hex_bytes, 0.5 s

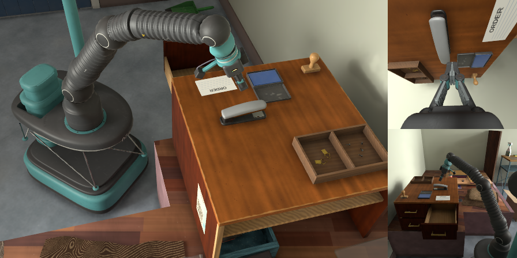R 170 835 906, 42 90 11, -23 -1 97, 0. Camera 1717, 2 75 66, 100 -3 0

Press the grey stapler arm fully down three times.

6EB7CB9137F87E47C8FF4
